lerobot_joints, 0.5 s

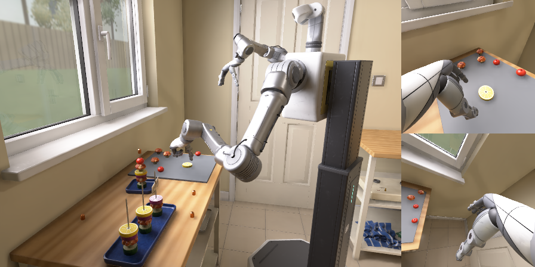R joints 91 50 -58 111 -111 96 -103, 559 -59 429, 0 0 -100, 100 0 0, 104, tips 9 -10 133, 25 112 135, 7 113 135, -11 113 131. L joints -6 44 -12 123 29 -59 56, 521 350 88, 11 -41 -91, -96 -28 0, 48, tips 11 -7 134, 16 -94 136, 7 -47 80, -11 -43 71. Torso joints 788. Base. Camera -397 1192 536, 67 -70 -26, -73 -69 -1
{"right_j1.pos": 90.9, "right_j2.pos": 50.3, "right_j3.pos": -58.2, "right_j4.pos": 111.1, "right_j5.pos": -110.9, "right_j6.pos": 95.8, "right_j7.pos": -103.4, "right_grip.pos": 100, "right_thumb_x.pos": 8.8, "right_thumb_y.pos": -10.0, "right_thumb_z.pos": 133.1, "right_index_x.pos": 24.9, "right_index_y.pos": 112.2, "right_index_z.pos": 134.9, "right_middle_x.pos": 6.5, "right_middle_y.pos": 112.7, "right_middle_z.pos": 135.3, "right_ring_x.pos": -11.4, "right_ring_y.pos": 113.1, "right_ring_z.pos": 131.3, "left_j1.pos": -6.2, "left_j2.pos": 43.8, "left_j3.pos": -11.7, "left_j4.pos": 123.3, "left_j5.pos": 29.3, "left_j6.pos": -59.2, "left_j7.pos": 55.7, "left_grip.pos": 46, "left_thumb_x.pos": 11.4, "left_thumb_y.pos": -6.8, "left_thumb_z.pos": 133.8, "left_index_x.pos": 15.8, "left_index_y.pos": -94.2, "left_index_z.pos": 135.6, "left_middle_x.pos": 6.8, "left_middle_y.pos": -46.9, "left_middle_z.pos": 80.3, "left_ring_x.pos": -10.8, "left_ring_y.pos": -43.4, "left_ring_z.pos": 71.4, "t1.pos": 787.9, "forward.pos": 0.0, "left.pos": 0.0, "turn_left.pos": 0.0}

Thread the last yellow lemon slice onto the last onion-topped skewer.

{"right_j1.pos": 90.9, "right_j2.pos": 50.3, "right_j3.pos": -58.1, "right_j4.pos": 111.2, "right_j5.pos": -110.9, "right_j6.pos": 95.8, "right_j7.pos": -103.3, "right_grip.pos": 100, "right_thumb_x.pos": 8.8, "right_thumb_y.pos": -9.9, "right_thumb_z.pos": 133.1, "right_index_x.pos": 24.9, "right_index_y.pos": 112.2, "right_index_z.pos": 134.9, "right_middle_x.pos": 6.5, "right_middle_y.pos": 112.7, "right_middle_z.pos": 135.4, "right_ring_x.pos": -11.4, "right_ring_y.pos": 113.0, "right_ring_z.pos": 131.4, "left_j1.pos": 0.9, "left_j2.pos": 41.8, "left_j3.pos": -18.3, "left_j4.pos": 118.1, "left_j5.pos": 31.5, "left_j6.pos": -57.2, "left_j7.pos": 50.5, "left_grip.pos": 46, "left_thumb_x.pos": 11.2, "left_thumb_y.pos": -6.6, "left_thumb_z.pos": 133.8, "left_index_x.pos": 15.8, "left_index_y.pos": -94.2, "left_index_z.pos": 135.6, "left_middle_x.pos": 6.8, "left_middle_y.pos": -46.9, "left_middle_z.pos": 80.4, "left_ring_x.pos": -10.8, "left_ring_y.pos": -43.4, "left_ring_z.pos": 71.5, "t1.pos": 788.0, "forward.pos": 0.0, "left.pos": 0.0, "turn_left.pos": 0.0}
